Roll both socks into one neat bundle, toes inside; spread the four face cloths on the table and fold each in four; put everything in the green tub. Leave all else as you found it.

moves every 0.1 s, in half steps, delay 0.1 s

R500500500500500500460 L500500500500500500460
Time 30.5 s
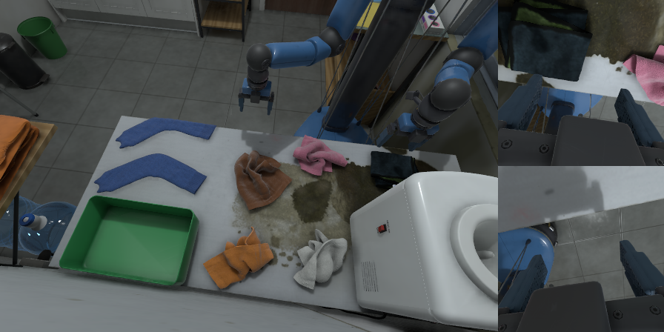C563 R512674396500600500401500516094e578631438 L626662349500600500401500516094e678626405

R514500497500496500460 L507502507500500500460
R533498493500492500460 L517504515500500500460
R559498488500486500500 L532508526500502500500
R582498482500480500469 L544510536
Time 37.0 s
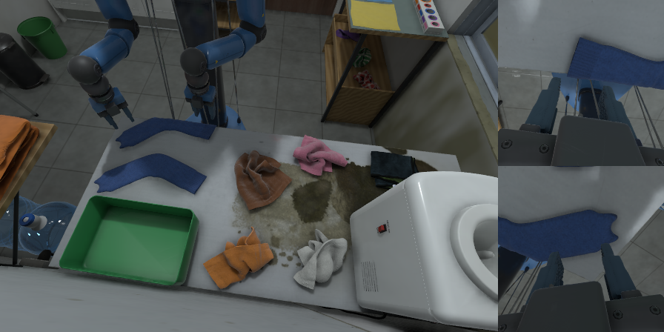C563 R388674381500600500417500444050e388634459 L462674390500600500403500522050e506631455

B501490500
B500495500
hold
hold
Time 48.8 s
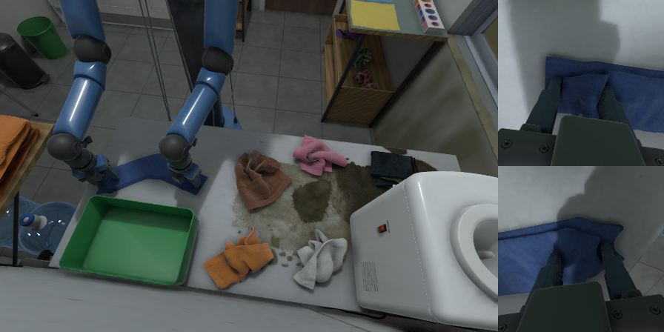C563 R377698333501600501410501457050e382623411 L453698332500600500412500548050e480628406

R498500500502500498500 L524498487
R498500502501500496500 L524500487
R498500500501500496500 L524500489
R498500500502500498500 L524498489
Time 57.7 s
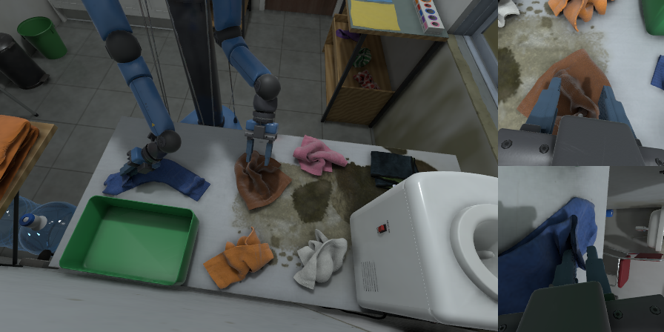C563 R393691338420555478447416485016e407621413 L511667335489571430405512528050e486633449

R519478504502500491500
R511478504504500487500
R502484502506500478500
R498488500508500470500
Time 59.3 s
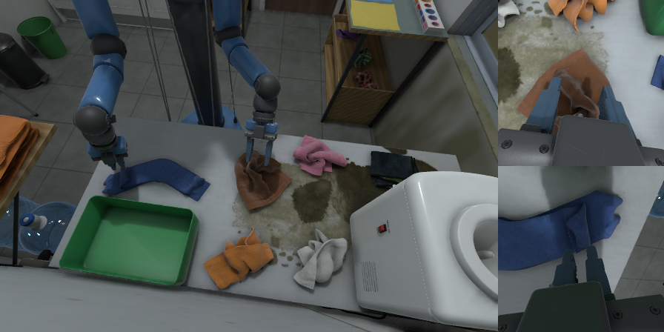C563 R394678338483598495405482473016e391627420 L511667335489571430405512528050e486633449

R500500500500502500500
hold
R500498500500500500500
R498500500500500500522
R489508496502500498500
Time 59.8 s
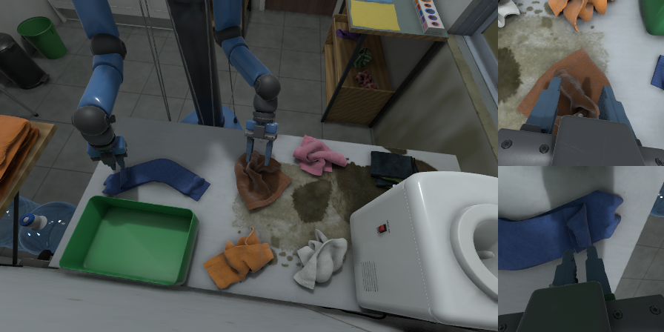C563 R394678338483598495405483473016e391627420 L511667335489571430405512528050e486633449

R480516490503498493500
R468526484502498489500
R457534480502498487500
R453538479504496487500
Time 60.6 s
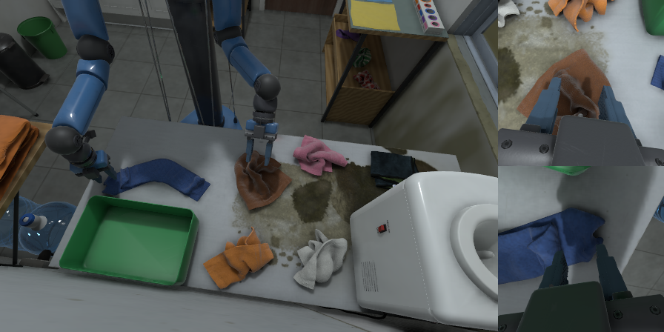C563 R380690332498600499405497470038e384623412 L511667335489571430405512528050e486633449

R489524496501500494500
R496524499
R498524500501500496500
R500520500
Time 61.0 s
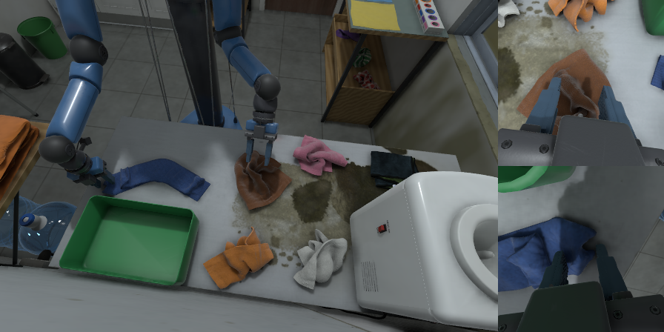C563 R377696330503600501405503469038e381621408 L511667335489571430405512528050e486633449

R500514500500500498500
R500506500500500498500
hold
hold
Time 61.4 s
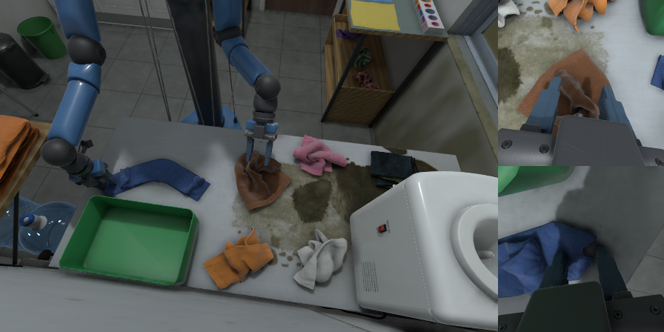C563 R377698330505600501405505470038e381620406 L512667335489571430405512528050e486633449

hold
R502504502500500500490
R505504503500500500490
R509504504502500500490
R511504506
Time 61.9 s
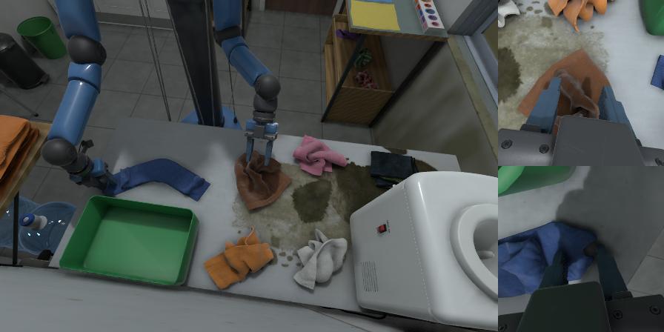C563 R377699330505600501405505470038e381620407 L511667335489571430405512528050e486633449

R511504506500500500490
R511504506500500500490
R507504505500500500490
R503502504502500500490
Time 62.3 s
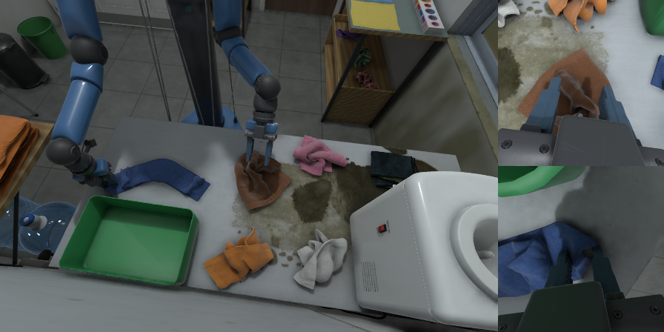C563 R380699331505600501405505470022e382621407 L512667335489571430405512528050e486633449

R500502502502500500491
R500504502500500500491
R500502502500500500491
R500502502500500500492
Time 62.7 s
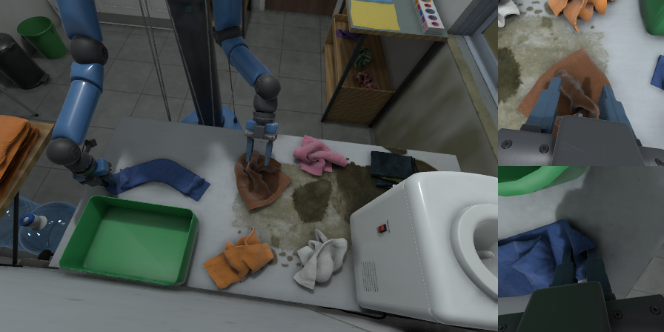C563 R380699331505600502405505470009e382621408 L512667335489571430405512528050e486633449

R500504500500500500495
hold
hold
hold
hold
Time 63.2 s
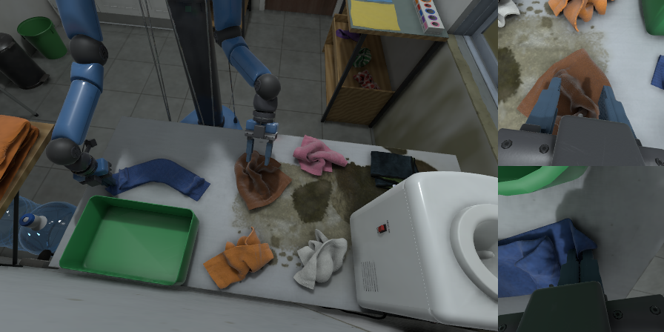C563 R380699331505600501405505470005e382621407 L512667335489571430405512528050e486633449

hold
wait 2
R500498502497500507500
R503494504495500515500
R507486503493500524500
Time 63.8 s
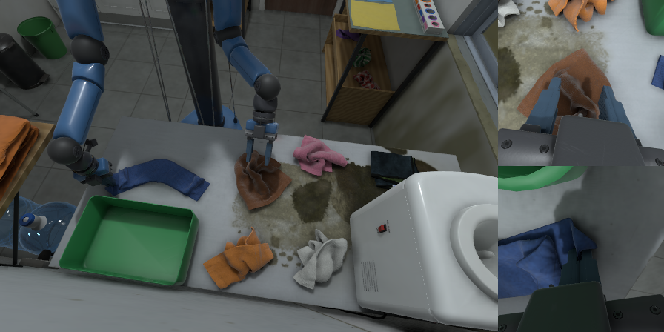C563 R380698331500600500405500470005e383622410 L511667335489571430405512528050e486633449

R509478502492500530500
R509478504490500533500
R511478504488500533500
R515482505488500533500
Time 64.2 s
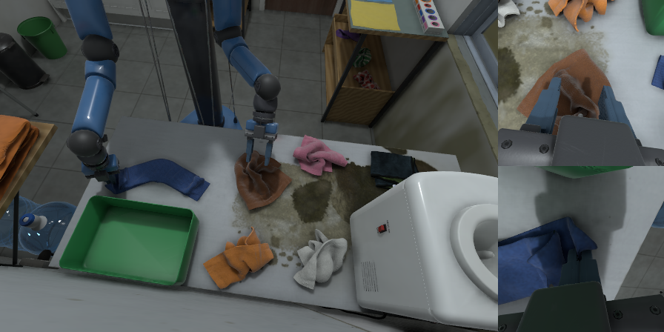C563 R382694332480598493407479470005e387624414 L512667335489571430405512528050e486633449

R517484505490502533500
R518486507490502533500
R520486508490502533500
R522488508491502534500
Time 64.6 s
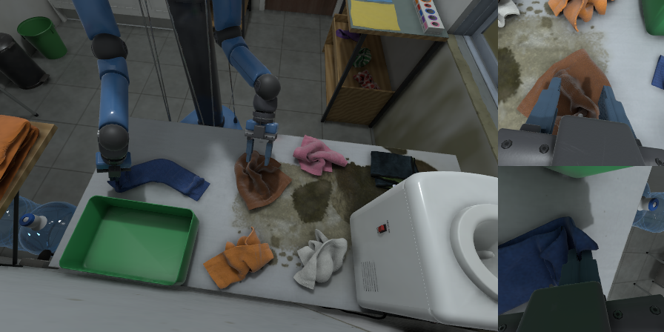C563 R386691333456589486415454474004e393626418 L511667335489571430405512528050e486633449

R524490507491500534500
R528496509490500533500
R531502510490502533500
R533508510490502533500
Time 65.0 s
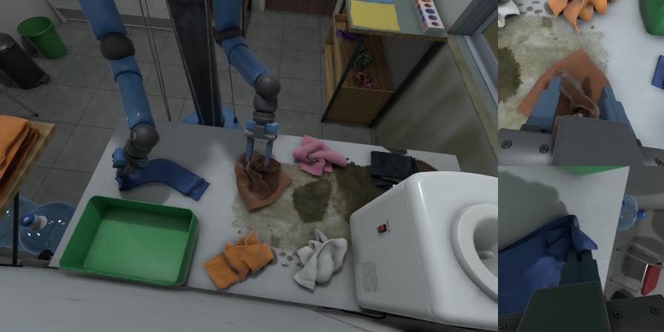C563 R392689335433571480432430480004e401624417 L511667335489571430405512528050e486633449

R535512511492502530500
R531512510493502524500
R520508506493502518500
R509504504498500509500
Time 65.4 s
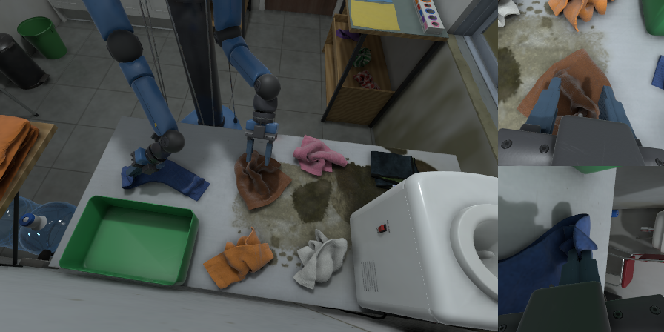C563 R398691337421557477445418485004e409620411 L512667335489571430405512528050e486633449

R502500502500500502500
hold
hold
hold
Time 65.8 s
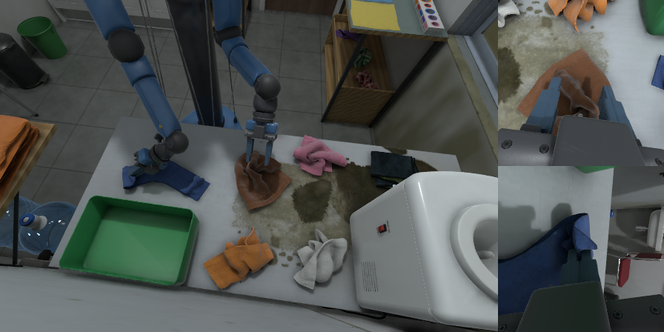C563 R399692337419555477447416485004e412617409 L511667335489571430405512528050e486633449

hold
hold
hold
hold
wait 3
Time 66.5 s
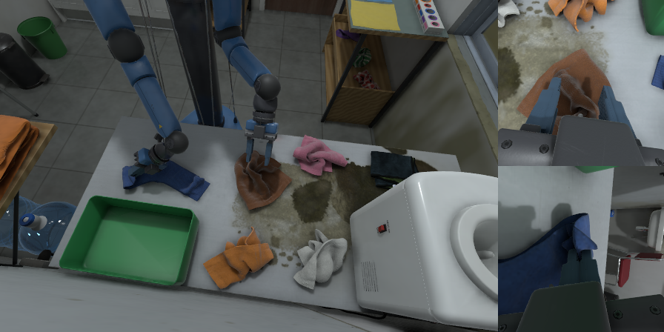C563 R399692337419555477447416485004e412617409 L512667335489571430405512528050e486633449

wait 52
R502502502500500500512
R505504503
R504504501
hold
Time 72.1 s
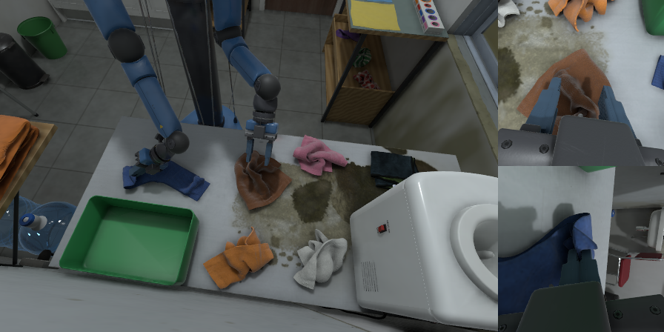C563 R400692337419555477447416485006e412617408 L511667335489571430405512528050e486633449

hold
hold
hold
hold
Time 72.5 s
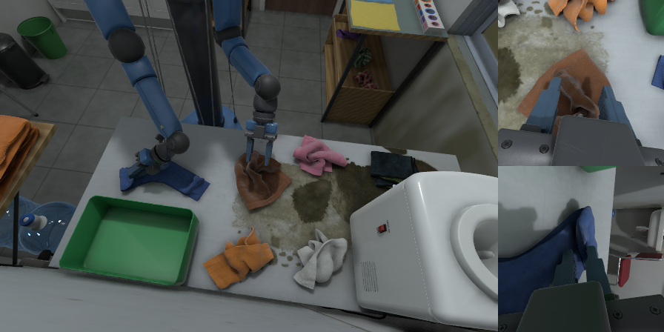C563 R400692337419555477447416485016e413616408 L511667335489571430405512528050e486633449

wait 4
R507494503
R513488504500500498500
R520484506
R524480507501500496500
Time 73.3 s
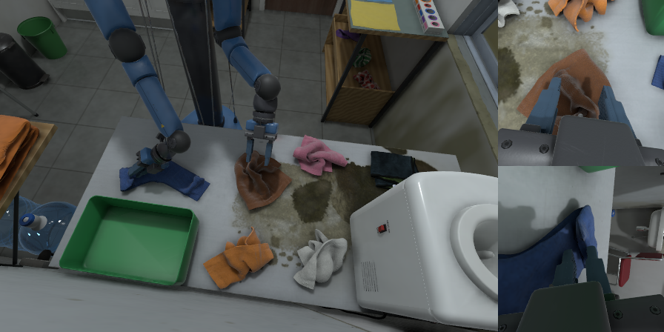C563 R401691338420555477447417485016e412617409 L511667335489571430405512528050e486633449

R517478505504500491500
R504480501505500485500
R496486499507500476500
R492492500508500468500
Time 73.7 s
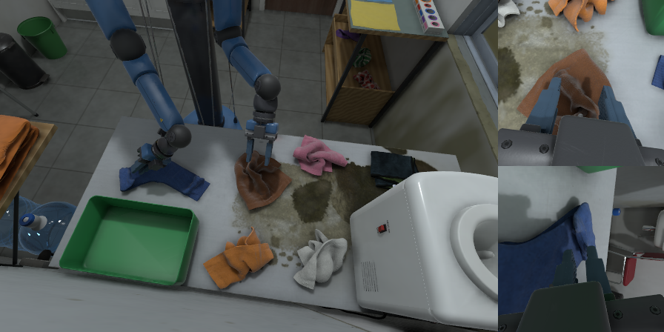C563 R405687339424561479441421483016e410621414 L512667335489571430405512528050e486633449

R489492498509500466500
R487490496509500466500
R487488496509500466500
R487488496509500466500
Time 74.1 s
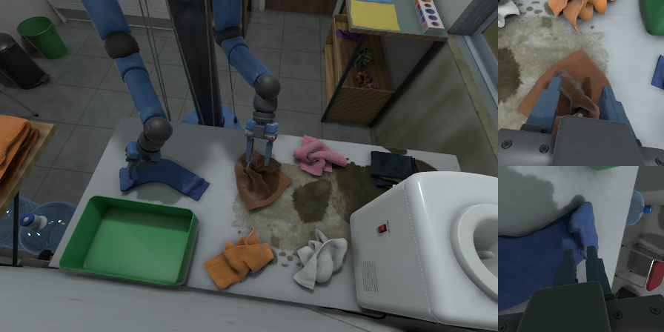C563 R402685338442580483423440478016e402625419 L511667335489571430405512528050e486633449

R487488494511500465500
R487488496512500467500
R487486496510500467500
R487486496509500466500
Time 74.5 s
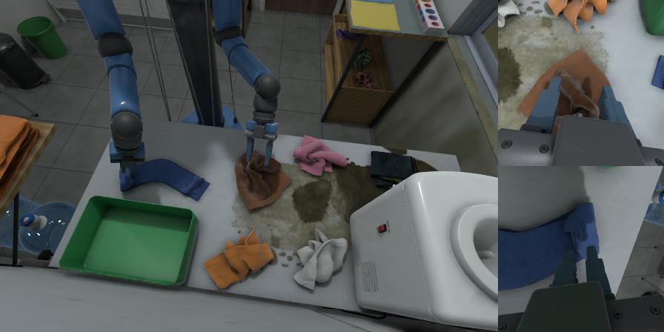C563 R400682337465593490410464474016e396626419 L512667335489571430405512528050e486633449

R489486498509500466500
R489486498509500466500
R489486498509502472500
R493490497506502480500
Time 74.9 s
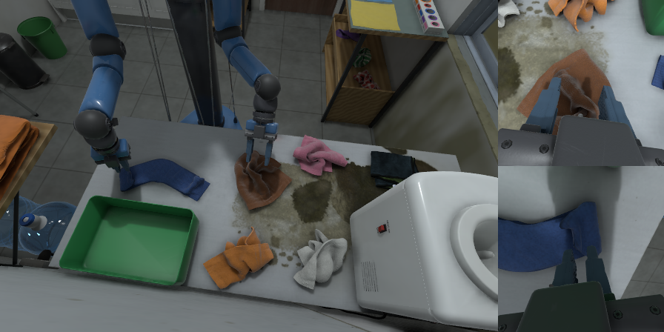C563 R397679337491600497404491473016e391626417 L511667335489571430405512528050e486633449

R498494498
hold
R500500500500500500500
R500500500
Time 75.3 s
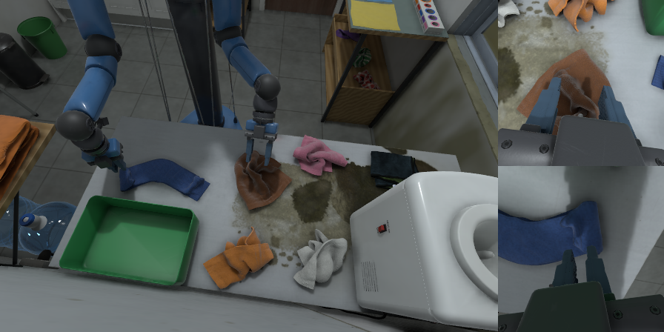C563 R396678336500600500404500473016e389625416 L511667335489571430405512528050e486633449

R500502500500500498520
R496508499503500493500
R490518500505500485500
R481528498506500476500
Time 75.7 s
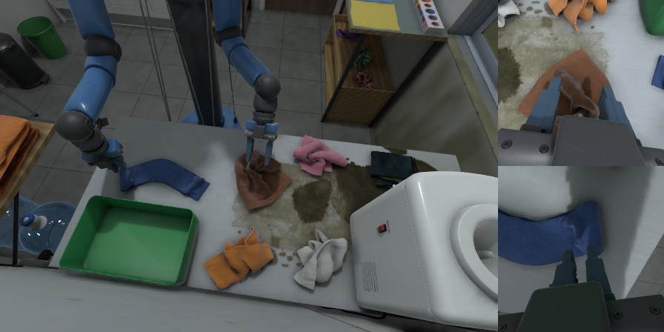C563 R396679336502600501404502473016e388625415 L512667335489571430405512528050e486633449

R477536498508502470500
R479538498508502468500
R484536499506502470500
R490532500506502480500
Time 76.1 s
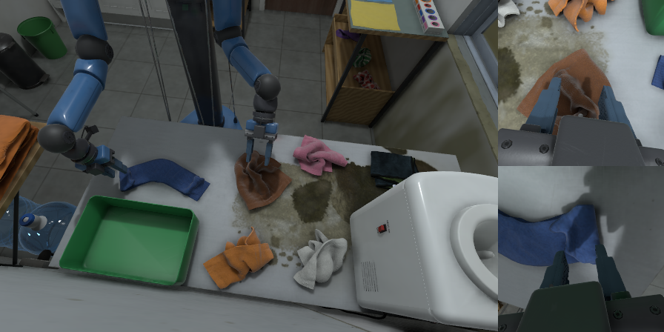C563 R392686336523597506406524475036e383623412 L511667335489571430405512528050e486633449

R498528498504500489500
R502528502502500491500
R502526502500500492500
R502522502501500494500
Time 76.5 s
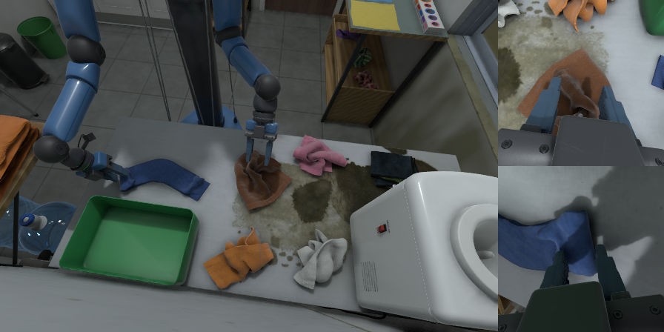C563 R391693336535593509410536476036e379621408 L511667335489571430405512528050e486633449

R502516502501500496500
R500508500
hold
hold
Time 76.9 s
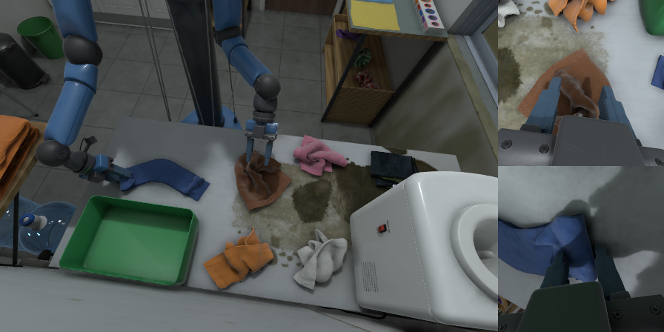C563 R391696336538592510411539476036e379620406 L511667335489571430405512528050e486633449

hold
R502504500500500500464
R504506501
R509506502
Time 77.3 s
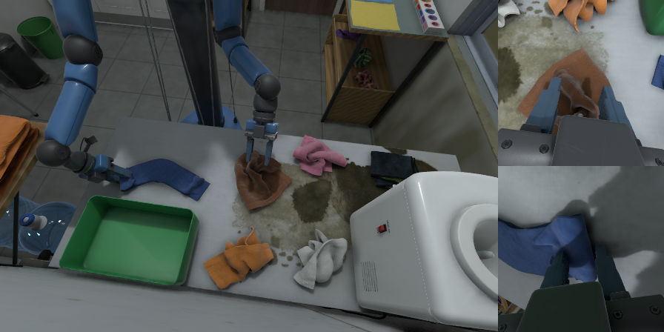C563 R391696336538592510411539476036e379620406 L511667335489571430405512528050e486633449

R513506504
R513504504
R511500502
hold
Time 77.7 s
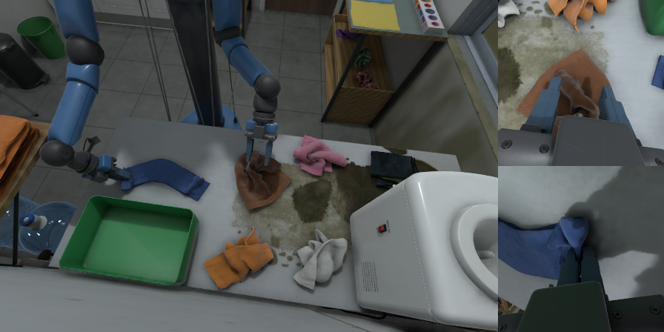C563 R393697336538592510411539476007e380621407 L512667335489571430405512528050e486633449

hold
R500502502
hold
hold
hold
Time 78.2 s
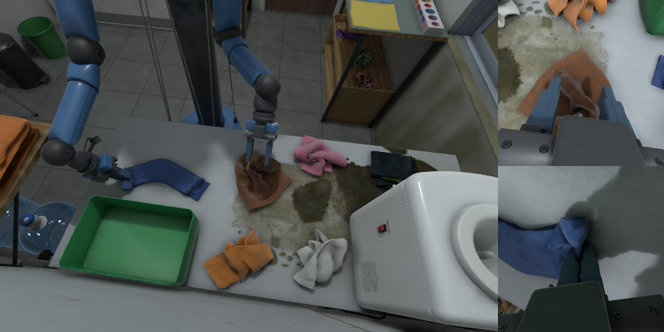C563 R394697337538592510411539476007e380621407 L511667335489571430405512528050e486633449

hold
R500500500
Re501514504 L500498500e500512498
Re502528508 Le502524498
Re502536510 Le501532496
R500498500e502538508 Le503534495
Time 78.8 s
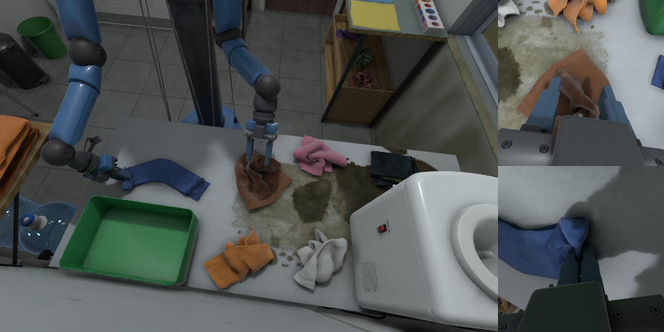C563 R394697336538592510411539476007e380624408 L511667335489571430405512528050e486636449

Re502542508 Le503538493
Re501542506 Le504540491
R500500500e501540506 Le504538491
Re501536504 Le504534491
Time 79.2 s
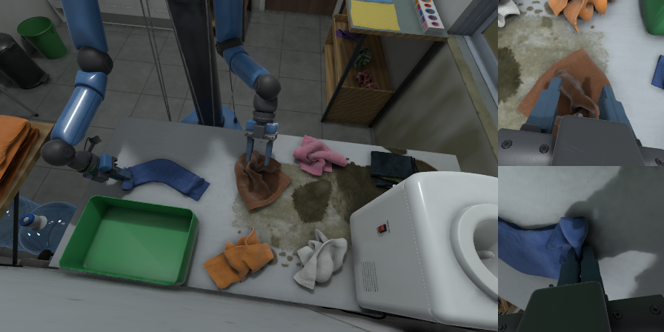C563 R394697336538592510411539476007e380633410 L512667335489571430405512528050e487644448

Re500530502 L498500500e503530493
Re500522502 Le503522493
R500502502 L500502500
hold
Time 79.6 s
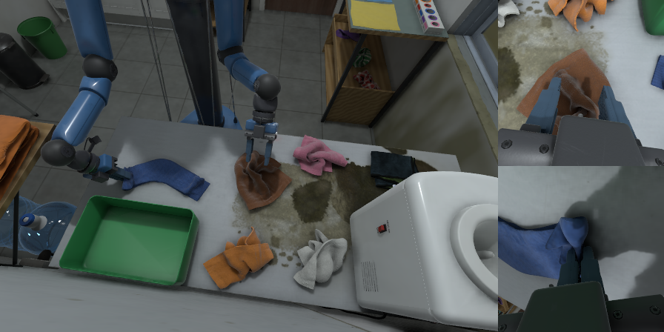C563 R394697336538592510411539476007e380639410 L511667335489571430405512528050e488650446

hold
R500502500
hold
hold
R500498500497500507500
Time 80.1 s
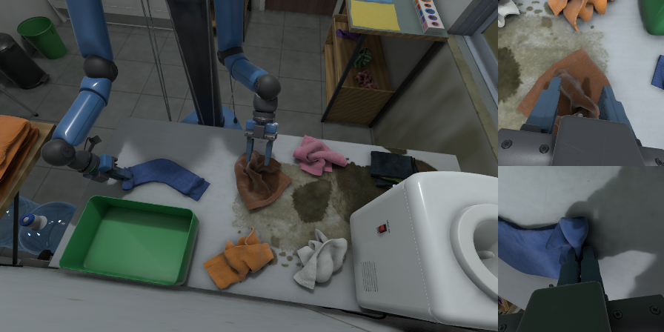C563 R394697337538592510411539476007e380639410 L511667335489571430405512528050e488650446

R500494500497500515500
R502490502495502525500
R502486500492502530500
R502484500490500533500
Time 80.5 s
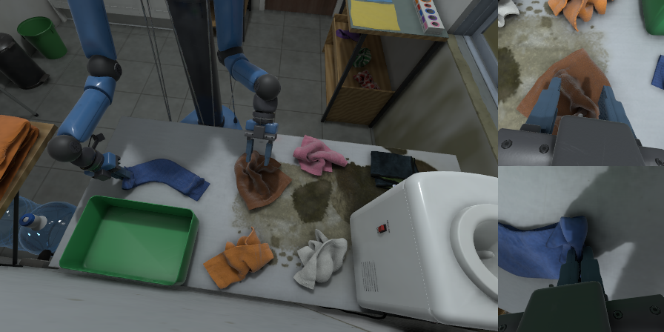C563 R394695337525597507406526476007e382641412 L511667335489571430405512528050e488650446

R502484500491500534500
R504486501492502534500
R506488501492502534500
R506490501492502534500
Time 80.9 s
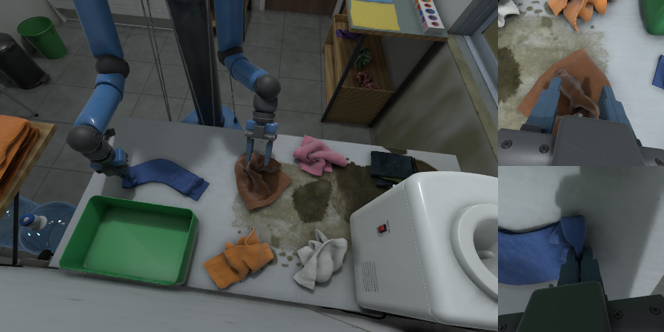C563 R394692337500600500403500476007e387642416 L511667335489571430405512528050e488650446

R509492502492502534500
R509492502491502534500
R509492502491502534500
R511492502492502534500
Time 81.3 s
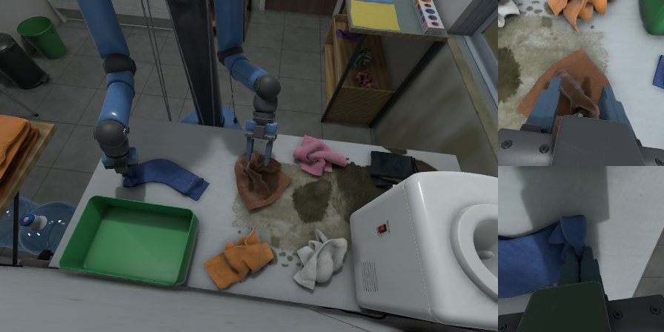C563 R396690337471595494407470479007e394643418 L511667335489571430405512528050e488650446

R511492502492502534500
R511492502492502534500
R511494504492502532500
R513496504492502532500
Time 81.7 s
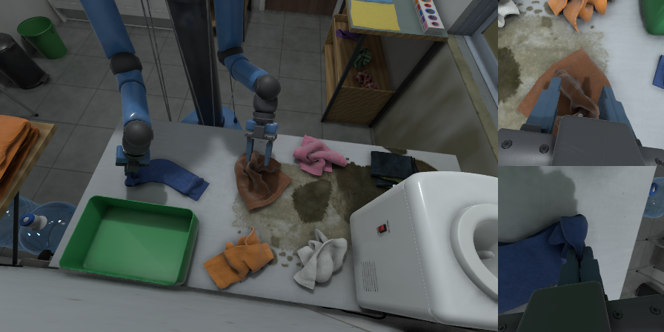C563 R399689338450586490416449482007e398642418 L511667335489571430405512528050e488650446

R515500503494502534500
R515504503494504534500
R515506503494504534500
R515508505494504534500
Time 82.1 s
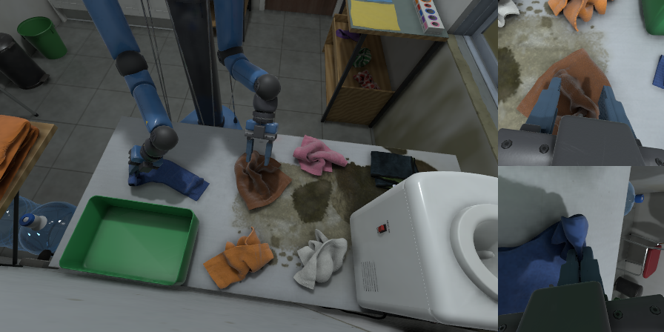C563 R402689338430570488431429487007e405640416 L511667335489571430405512528050e488650446

R517508505494504532500
R513506504495502525500
R509502502496502519500
hold
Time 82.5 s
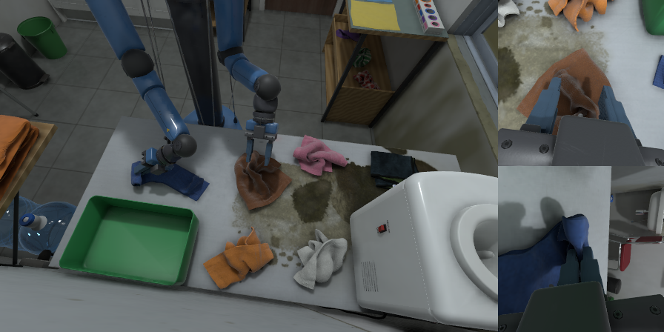C563 R405691339415551487450414492007e414634410 L511667335489571430405512528050e488650446

R502500502
R500500502500500500500
hold
hold
